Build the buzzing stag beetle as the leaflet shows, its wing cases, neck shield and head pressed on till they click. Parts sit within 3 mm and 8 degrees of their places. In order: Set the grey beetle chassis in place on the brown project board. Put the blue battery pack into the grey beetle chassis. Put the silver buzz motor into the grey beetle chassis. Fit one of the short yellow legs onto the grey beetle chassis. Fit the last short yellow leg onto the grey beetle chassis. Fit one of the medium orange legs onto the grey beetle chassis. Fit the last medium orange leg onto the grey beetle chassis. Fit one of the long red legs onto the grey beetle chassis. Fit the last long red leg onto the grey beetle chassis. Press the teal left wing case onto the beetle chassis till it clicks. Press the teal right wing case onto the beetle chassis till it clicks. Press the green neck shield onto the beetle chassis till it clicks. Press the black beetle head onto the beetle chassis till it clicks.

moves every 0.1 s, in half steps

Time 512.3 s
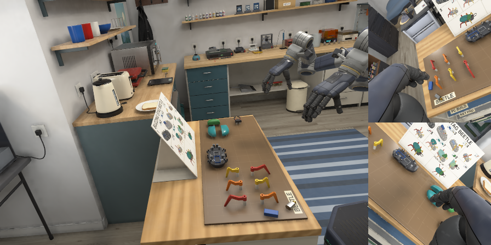C525 R604603535500600500401500488096t515488623i521606624m504606625r487607622l472604602e664597594 L606593436500600500599500512096t515512623i521394624m504394625r487393622l472396602e669586487

R501500498 L502502497
B503500499
B510498496
B520496492
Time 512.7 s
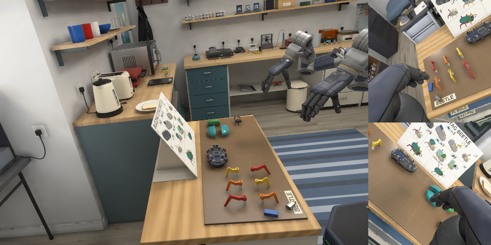C525 R602603536500600500401500489096t515488623i521606624m504606625r487607622l472604602e662597594 L603593437500600500599500511096t515512623i521394624m504394625r487393622l472396602e668586487

B530495489
B538494486
R497506498 L496504499 B544492484
B549491482
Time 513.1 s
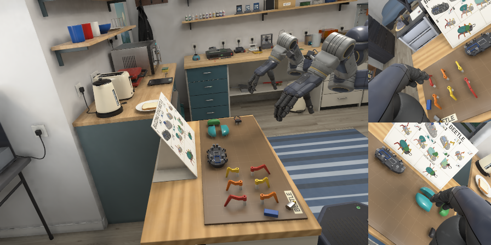C525 R586604542500600500400500493096t515488623i521606624m504606625r487607622l472604602e651597598 L582594444500600500600500507096t515512623i521394624m504394625r487393622l472396602e652586491

R506500499 B552491481
B553491480
B551491480
B548491481
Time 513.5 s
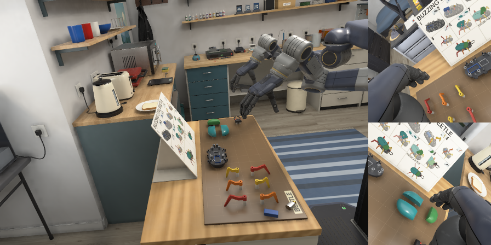C525 R566604553500600500400500499096t515488623i521606624m504606625r487607622l472604602e635597604 L556594455500600500600500501096t515512623i521394624m504394625r487393622l472396602e629586497

B544492483
B538493486
B530495489
B520497492
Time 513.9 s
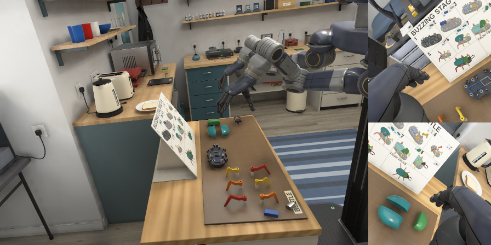C525 R553604561501600500400501504096t515488623i521606624m504606625r487607622l472604602e623597610 L539593464501600499600499496096t515512623i521394624m504394625r487393622l472396602e612586503

B511498496
hold
L507500498
hold
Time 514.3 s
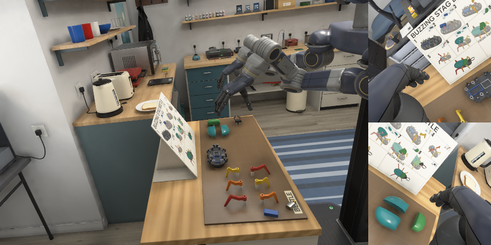C525 R553603562500600500400500504096t515488623i521606624m504606625r487607622l472604602e621597611 L539593465500600500600500496096t515512623i521394624m504394625r487393622l472396602e609586504

hold
hold
hold
hold
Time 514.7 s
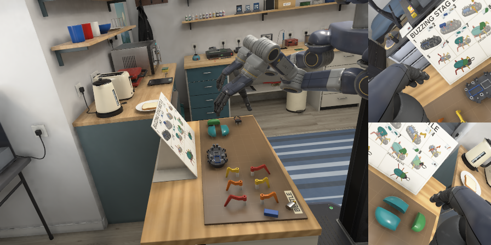C525 R552604562500600500400500504096t515488623i521606624m504606625r487607622l472604602e621597611 L538593465500600500600500496096t515512623i521394624m504394625r487393622l472396602e609586504

hold
hold
Ri499500500m500493500r500499500
Ri497500500m500467494r500480501l501492504
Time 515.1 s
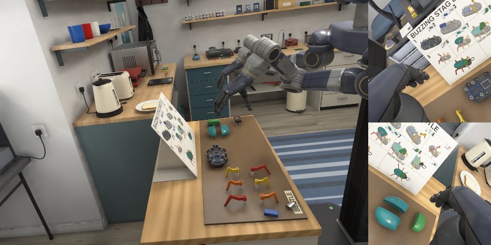C525 R552603562500600500400500504096t515488623i520606624m504601625r487605622l472604602e621597611 L538593465500600500600500496096t515512623i521394624m504394625r487393622l472396602e609586504

Ri495500500m501445473r501448487l503463506
Ri495500500m502450457r502438457l507439486
Rm502474462r502460447l506448460
Rm501493479l504475456
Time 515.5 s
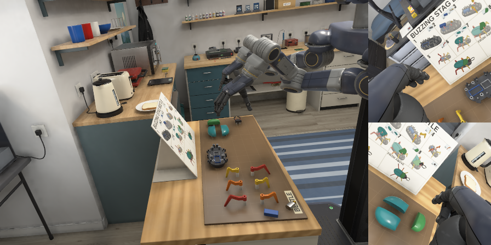C525 R552603562500600500400500504072t515488623i515605624m506544582r489540575l479539578e621597611 L538593465500600500600500496096t515512623i521394624m504394625r487393622l472396602e609586504

Rm500498493r501499488l500497475
Rm500499495r500500498l500500492
Rm500500496r500500498l501500498
Rr500501497l501500496
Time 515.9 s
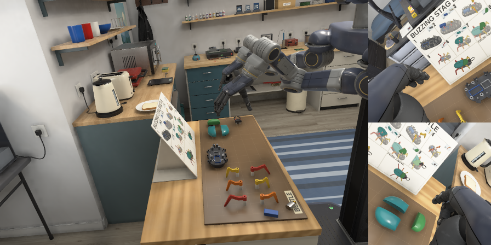C525 R552603562500600500400500504072t515488623i515605624m506544575r490540568l479538563e621597611 L538593465500600500600500496096t515512623i521394624m504394625r487393622l472396602e609586504

Rr500500498l500501497
Rr500500499l500500498
Rr500500499l500500499
Li499500500m500507500r500502500
Li497500500m500533494r500520501l501508504
Li495500500m501555473r501551487l503537506
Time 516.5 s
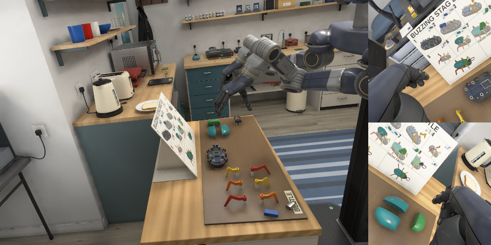C525 R552603562500600500400500504072t515488623i515605624m506544574r490540566l479539560e621597611 L538593465500600500600500496096t515512623i520394624m504407625r488400622l472398603e609586504

Lm502550457r502562457l507561486
Li497500500m502526462r502540448l506552460
Lm501508479r502514464l504525456
Lr501501487l500503475
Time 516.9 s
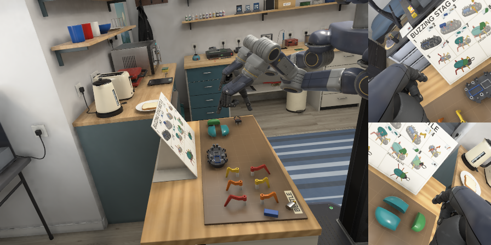C525 R552603562500600500400500504072t515488623i515605624m506544574r490540566l479539560e621597611 L538593465500600500600500496072t515512623i515395624m506456580r490460572l479462571e609586504

Lm500500495l500500492
Lm500500496r500499496l500500495
hold
Lm500500499r500500498l501500498
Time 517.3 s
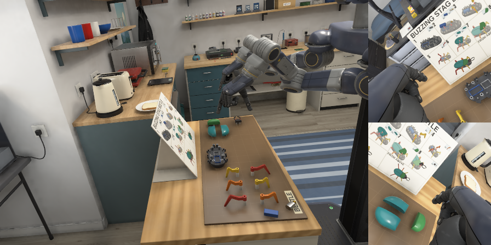C525 R552603562500600500400500504072t515488623i515605624m506544574r490540566l479539560e621597611 L538593465500600500600500496072t515512623i515395624m506457575r490460567l478461560e609586504

Ll501499499
R498506496499494502500t500505502i500494502 L498512506t500495501i500508501
R492514494498484503500 L489528520
R485522493498472503500 L480544535t500494501i500506501
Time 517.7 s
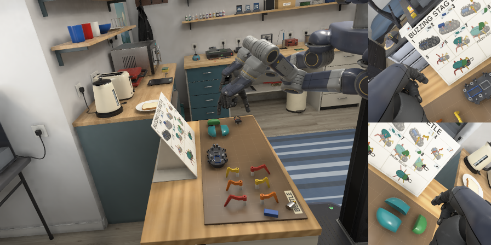C525 R551605561499600499400499498066t515491624i515601625m506544574r490540566l479539560e622599611 L537596467500600500600500496064t515508624i515402625m506456574r490460566l479461559e610588505

R479530491496460505500t500504501i500496501 L471560549t500494501i500505501
R474536487494452508500t500512502i500488502m500500498r500500498l500500498 L465574559t500496500i500501500
R471540485493446509500t500506501i500496501m500500499r500500499l500500499 L462582567e526538503
R468542485493442509500t500513502i500489502m500500497r500500498l500500498 L462588570i500498500e523534500
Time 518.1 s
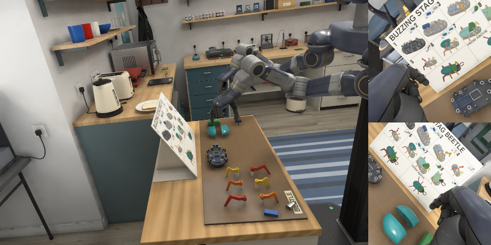C525 R545612559496600494407494464052t515501626i515592627m506544573r490540565l478539558e624607608 L529611480501600499600499496057t515503624i515404625m506456574r490460566l479461559e616598505

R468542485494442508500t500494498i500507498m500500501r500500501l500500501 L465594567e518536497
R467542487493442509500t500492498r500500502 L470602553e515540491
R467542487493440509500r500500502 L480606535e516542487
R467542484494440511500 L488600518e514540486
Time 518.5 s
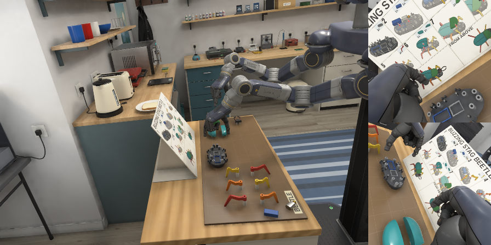C525 R537621556495599485432486428061t515495624i515598625m506544574r490540566l478539559e621611604 L523633492501600499600499496058t515503624i515403626m506456574r490460566l479461559e620607503

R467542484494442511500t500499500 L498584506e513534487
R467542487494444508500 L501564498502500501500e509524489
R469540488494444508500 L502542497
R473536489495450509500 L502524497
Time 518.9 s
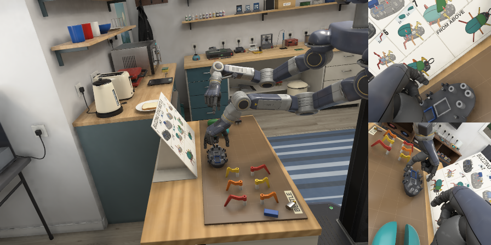C525 R530630553497598478470478407062t515494624i515599625m506544574r490540566l478539559e609609596 L522648493500600500600500496058t515503624i515403626m506456574r490460566l479461559e623614501

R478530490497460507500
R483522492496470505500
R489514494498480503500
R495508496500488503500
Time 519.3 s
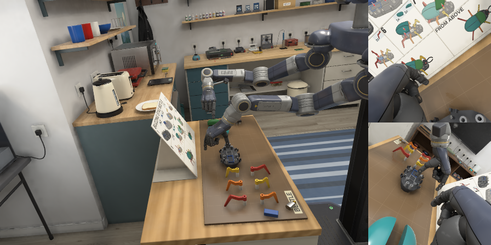C525 R525635551499597474494474404062t515494624i515599625m506544574r490540566l478539559e599603589 L522649493500600500600500496058t515503624i515403626m506456574r490460566l479461559e623614500

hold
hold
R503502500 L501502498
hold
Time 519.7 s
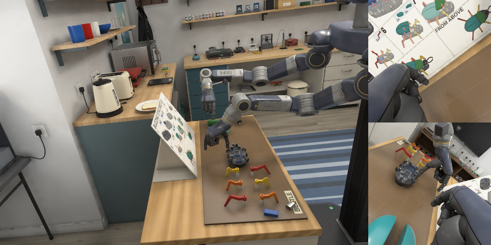C525 R525636551499597475497475403062t515494624i515599625m506544574r490540566l478539559e598603588 L522649493500600500600500496058t515503624i515403626m506456574r490460566l479461559e623614500

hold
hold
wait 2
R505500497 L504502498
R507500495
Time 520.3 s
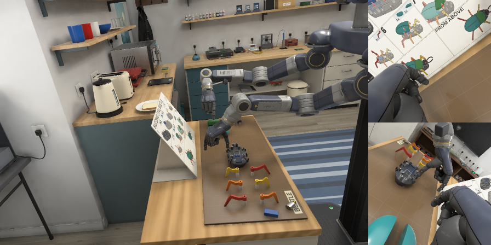C525 R525636551499597475496475403062t515494624i515599625m506544574r490540566l478539559e598603588 L522649493500600500600500496058t515503624i515403626m506456574r490460566l479461559e623615500

hold
hold
hold
L502482497
L505464497
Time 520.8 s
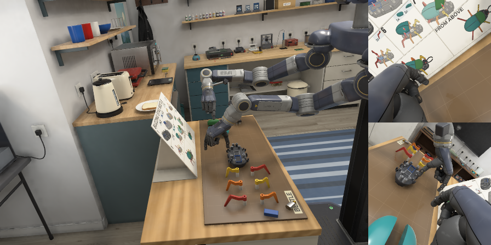C525 R525636551499597475496475403062t515494624i515599625m506544574r490540566l478539559e599603589 L522647493500600500600500496058t515503624i515403626m506456574r490460566l479461559e623614501

L522466495
L546480493500502500500
L570500489e550514512
L585514486500502500500e566524507
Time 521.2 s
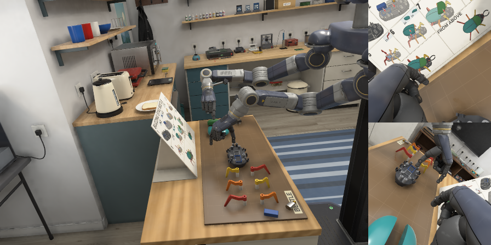C525 R525636551499597475496475403062t515494624i515599625m506544574r490540566l478539559e599603589 L531642492500600500600500495058t515503624i515403626m506456574r490460566l479461559e630615502

L578520488500502500500e562528499
L560524489500502500500e549524493
L533526493
L512524497
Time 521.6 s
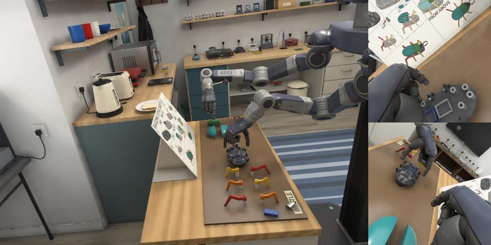C525 R526635551499597475496475403062t515494624i515599625m506544574r490540566l478539559e599603589 L544647490499600500600501494058t515503624i515403626m506456574r490460566l479461559e642622501

L504516498
hold
hold
hold
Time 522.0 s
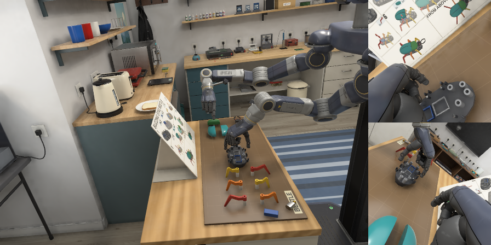C525 R526636551499597475496475403062t515494624i515599625m506544574r490540566l478539559e599603589 L544649490500600500600500494058t515503624i515403626m506456574r490460566l479461559e643623500

L501526498
L500550500
L501548498
L501532498
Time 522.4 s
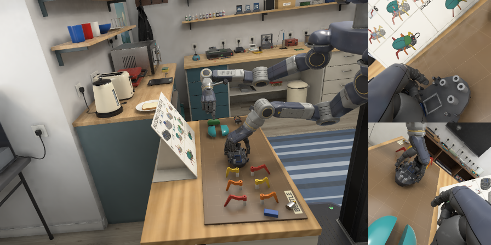C525 R525636551499597475496475403062t515494624i515599625m506544574r490540566l478539559e599603589 L544657490500600500600500494058t515503624i515403626m506456574r490460566l479461559e644626497

L501516498
hold
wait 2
Lt500494500i500504500
hold
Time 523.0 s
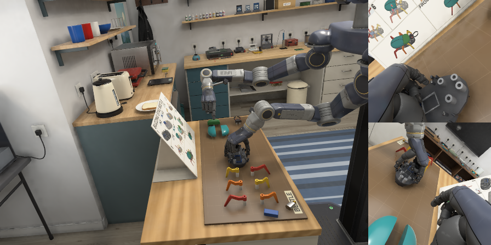C525 R526636551499597475496475403062t515494624i515599625m506544574r490540566l478539559e599603589 L544658490500600500600500494056t515501624i515404626m506456574r490460566l479461559e645627497

Lt500494500i500504500
Lt500494500i500504500
Lt500494500i500504500
Lt499500500i500504500
Lt500493500i500506500r500500499
Lt501480499i501518500m500500497r500500497l500500498
Lt502467497i502529498
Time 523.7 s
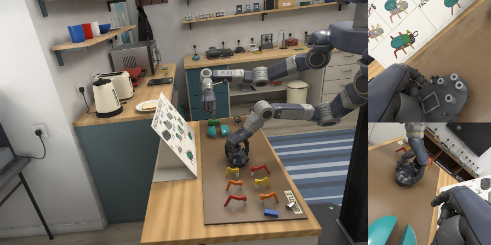C525 R525636551499597475496475403062t515494624i515599625m506544574r490540566l478539559e599603589 L544658490500600500600500494046t515495624i515411625m506456574r490460565l479460559e645627497

Lt501466496i502531497m500500497r500500497l500500497
Lt501465495i502533496m500500497r500500497
Lm500500497r500500497l501500498
Lt502466494m500500497r500500497l501499498
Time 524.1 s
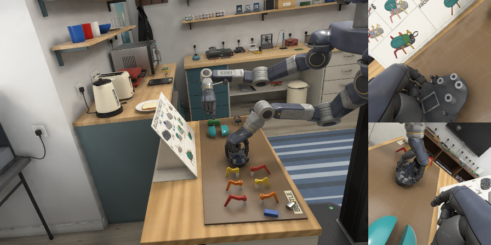C525 R526636551499597475496475403062t515494624i515599625m506544574r490540566l478539559e599603589 L544658490500600500600500494045t515493625i515411626m506456569r490460562l479460556e645627497

Lm500500497r500500497l500499498
hold
L503496500m500500497r500499497l500500498
L503484500
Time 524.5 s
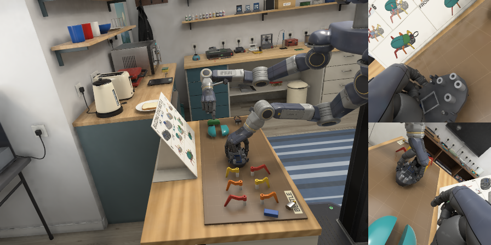C525 R525636551499597475496475403062t515494624i515599625m506544574r490540566l478539559e599603589 L544657490500600500600500494045t515493624i514411625m506456565r491460558l479459553e645627497

L508470506m500500497l500499498
L516460518e503474522
L531456538m500499498r499499499l500499499e520472526
L548460559500498500500
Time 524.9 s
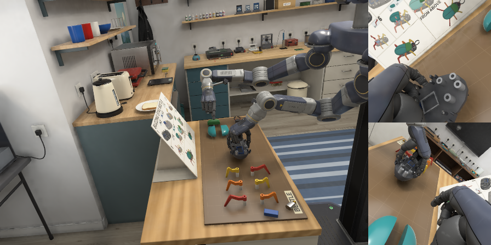C525 R525636551499597475496475403062t515494624i515599625m506544574r490540566l478539559e599603589 L549649496500600500600500494045t515493624i514411625m506456563r490459556l478458551e647623500

L546486555
L528524532500498500500r500498499
L511544512
L503538502501500498500
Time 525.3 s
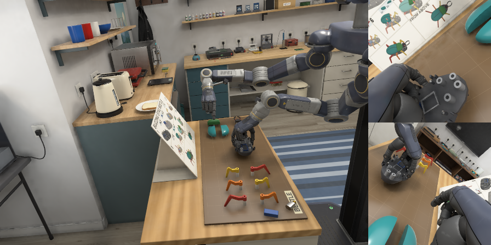C525 R526636551499597475496475403062t515494624i515599625m506544574r490540566l478539559e599603588 L554653503500600500600500496045t515493624i514411625m506455562r490457556l478458551e655625499

L501524498
hold
hold
hold
hold
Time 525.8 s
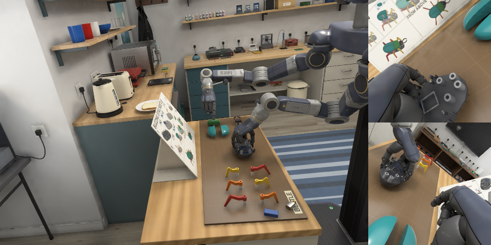C525 R526636551499597475496475403062t515494624i515599625m506544574r490540566l478539559e599603589 L554655503500600500600500496045t515493624i514411625m506455562r490457556l478458551e655626498

L501508498497500500500
L503514500494502501500
L503514500494502501500
L501510498t501467495
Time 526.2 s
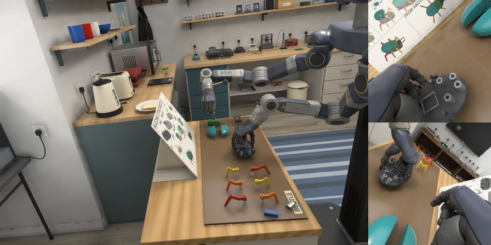C525 R526636551499597475496475403062t515494624i515599625m506544574r490540566l478539559e599603589 L554657503500600497600500495045t515493624i514411625m506455562r490457556l478458551e655627497

L501506498
hold
L504502498
hold
